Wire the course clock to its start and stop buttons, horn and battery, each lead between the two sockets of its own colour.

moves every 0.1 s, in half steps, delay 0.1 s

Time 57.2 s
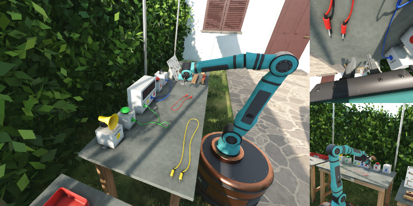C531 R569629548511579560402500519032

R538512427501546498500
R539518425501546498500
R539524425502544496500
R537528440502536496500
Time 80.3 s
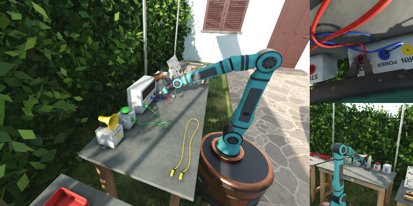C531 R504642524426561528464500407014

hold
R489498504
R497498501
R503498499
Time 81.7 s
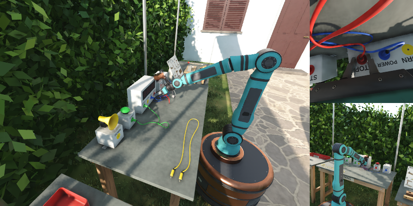C531 R504642524425560528465500406032

R503494499
R511478494
R524458487
R536440464500494500500
R545434441501488498500
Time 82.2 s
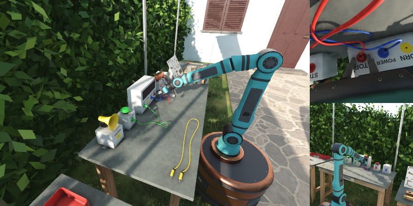C531 R506638523425560528465500406032

R541446411499482497500
R534464388500476496500
R525484370498472495500
R523492365498470495500
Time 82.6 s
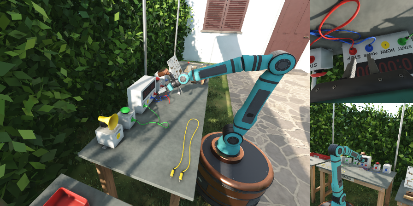C531 R512629507423561520475500403032

R523498361498468495500
R521498360498466495500
R521498360498464495500
R519498359498464495500
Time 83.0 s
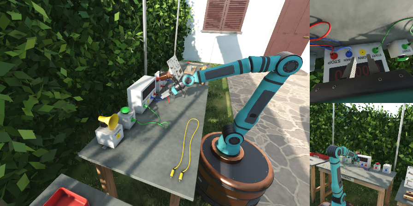C531 R516629484423563505494501400032

R521498360498462495500
R522498358500460496500
R521498360501460494500
R521500360501460494500
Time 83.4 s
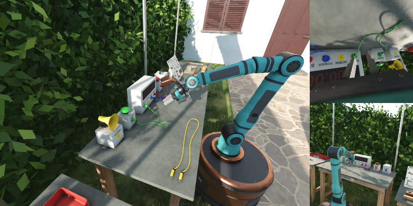C531 R519629459426566488516501401032

R519498359499460493500
R522498358499458493500
R521498360501458494500
R521498360501458494500
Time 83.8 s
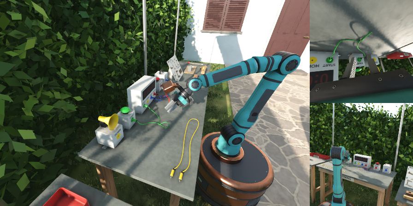C531 R523629435433569472539501408032

R520498362501460494500
R520498362503460495500
R520498362503462495500
R520498362502462496500
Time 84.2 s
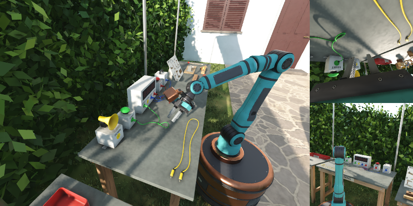C531 R526628411444572459560501420032

R520498362502464496500
R520498362502464496500
R522500362503466495500
R521504364502466496500
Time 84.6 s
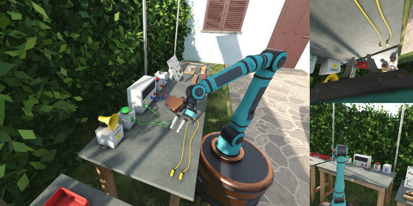C531 R529628387455574450575501434032

R520508366502468496500
R519514368502470496500
R519522372502474496500
R519530383501476498500
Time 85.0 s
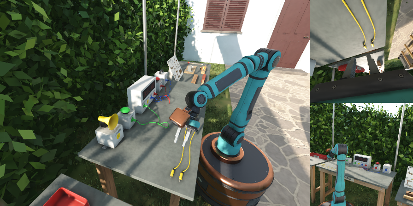C531 R532630364467576444586500449032

R510530408501482498500
R502528433500488500500
R497522459500494500500
R496514476
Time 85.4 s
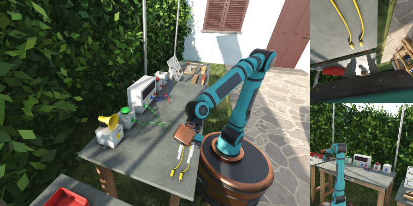C531 R533636349473577442591500458032

hold
R498502495
R501500498
hold
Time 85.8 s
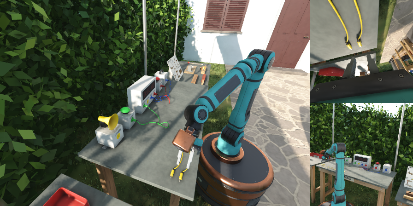C531 R533637346474577442591500459032

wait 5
R504496502
hold
hold
R501510498492498503500
R500526496486498507500
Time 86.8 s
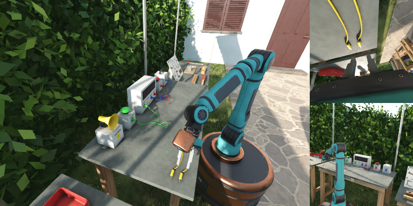C531 R533637346474577442591500459032

R500540496478496510500
R500548496475498511500
R500548500478498510500
R500546500484500506500
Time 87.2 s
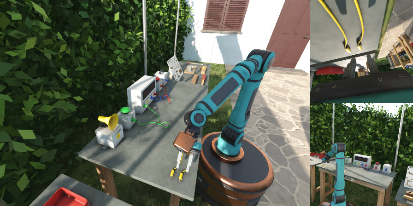C531 R532645345471567432592500461032

R502536501
R502528501
R502516501499500502500
hold
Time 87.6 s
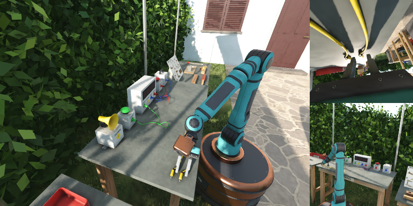C531 R532651345470563429592500461032

hold
hold
R502496501500498500468
hold
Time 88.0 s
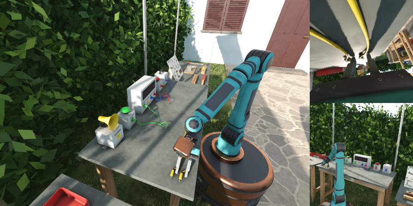C531 R532652345470563428592500461022

R502498501500500500500
hold
R502494501
R498476504
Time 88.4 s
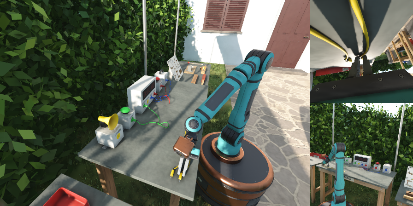C531 R532652345470563428592500461010

R492452507500502500500
R483426514503512499500
R473412521506522496500
R461412528509534495500
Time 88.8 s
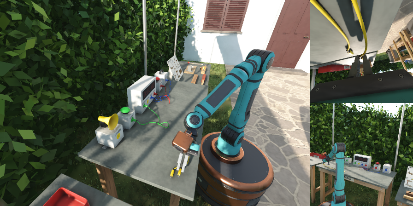C531 R529642347467564431590499456010

R449424538509540495500
R440448545508546497500
R433468549508546497500
R433482549506546496500
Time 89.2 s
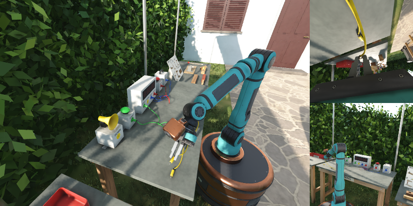C531 R519632354453569445576499435010

R433494550506546496500
R435500549503548497500
R435502549503548499500
R438500548503548499500
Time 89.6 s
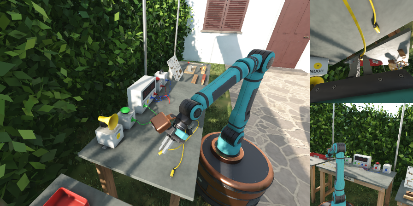C531 R507631363442571461555499416010

R439500547502548501500
R439502547502548501500
R439502547499546502500
R438502548499546502500
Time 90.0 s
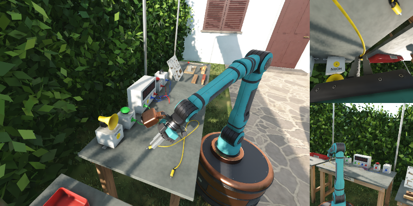C531 R496632371433572479529500404010

R437504550500546504500
R435504549501548507500
R434506551501548507500
R431508550500546509500
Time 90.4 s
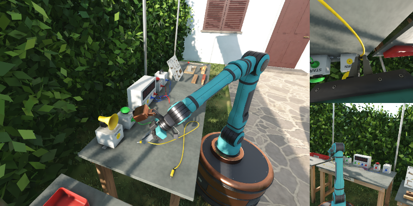C531 R484633379428570499501500400010

R428512551502546510500
R423522548504544511500
R423532544504542511500
R428536537503534508500
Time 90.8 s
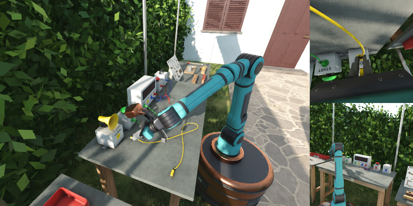C531 R471636388427565519475500403010

R440532530504522506500
R458520520502512505500
R473510512
R486502507
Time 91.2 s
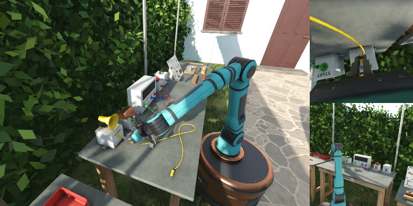C531 R462641392427563527465500406010

R491498505500500500500
hold
hold
hold
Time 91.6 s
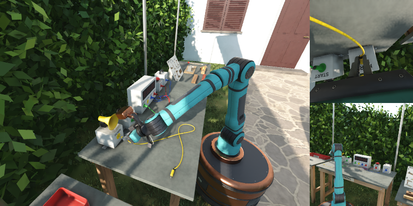C531 R460641392427563527465500406010

R498496504
R493496506
R490498507
R489498506
R488496508
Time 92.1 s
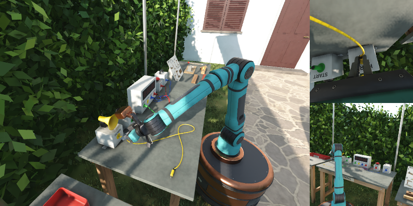C531 R458641393427563527465500406010

R486496507
R483496508
R481496509
R479496508
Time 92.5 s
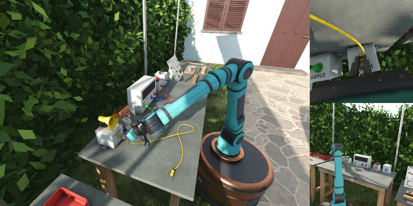C531 R456641394428564527465500406010

R476498509
R481498507
R484498506
R487498505500500504500
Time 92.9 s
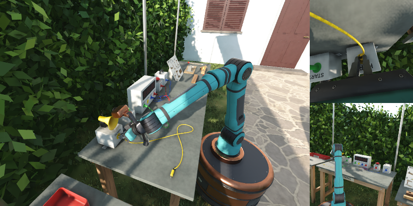C531 R455641394428564527465500406011

R487498505
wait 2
R494498504
R499498502
R504498500
R507498499
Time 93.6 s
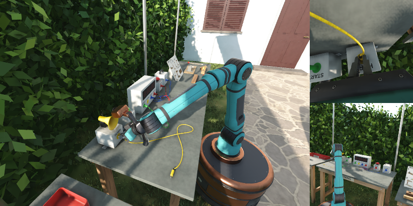C531 R455641394428564527465500406010

R507498499
hold
hold
R504496502
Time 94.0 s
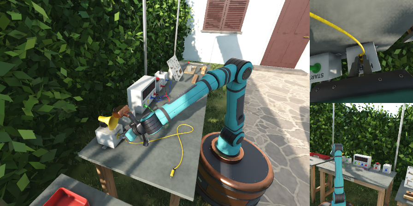C531 R455641394427562527465500406010

R502496501501500498522
hold
R502498501
R502498501
